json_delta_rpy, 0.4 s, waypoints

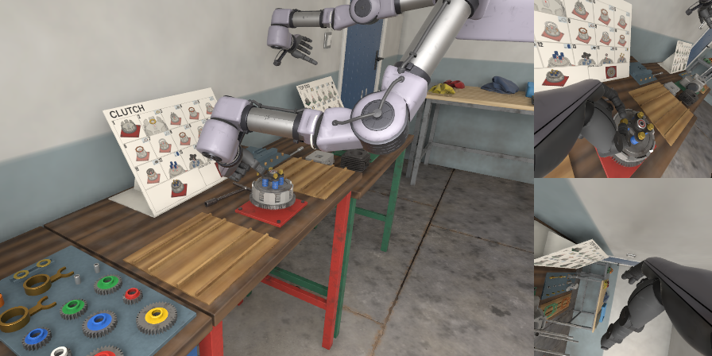R 643 -365 338, -59 -67 -45, 68 -71 16, 96, tips 15 -12 123, 26 105 124, 5 106 125, -16 106 122, -40 102 103. L 438 315 124, -41 -68 -61, -91 36 21, 1, tips 14 -34 108, 22 -56 110, 5 -45 63, -12 -42 56, -28 -40 51. Base. Camera -51 1052 492, 49 -77 -40, -84 -54 2

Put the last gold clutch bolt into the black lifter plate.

{"right": {"position": {"x": -0.1, "y": -0.1, "z": 0.1}, "rotation": {"roll": 0.6, "pitch": 0.6, "yaw": 0.4}, "thumb": {"thumb_x": 0.0, "thumb_y": 0.1, "thumb_z": 0.0}, "index": {"index_x": 0.0, "index_y": -0.1, "index_z": 0.0}}, "left": {"position": {"x": -4.1, "y": -26.1, "z": -3.5}, "rotation": {"roll": -8.2, "pitch": 5.9, "yaw": 0.6}, "grip": 0.00, "thumb": {"thumb_x": 1.5, "thumb_y": -7.0, "thumb_z": -3.1}, "index": {"index_x": -1.0, "index_y": 6.8, "index_z": -4.1}, "middle": {"middle_x": 0.0, "middle_y": 0.0, "middle_z": -0.1}, "ring": {"ring_x": 0.2, "ring_y": 0.8, "ring_z": 0.8}, "little": {"little_x": 0.2, "little_y": -0.1, "little_z": -0.1}}, "base": {"forward": 0.1, "left": 0.9, "turn_left": 0.0}}
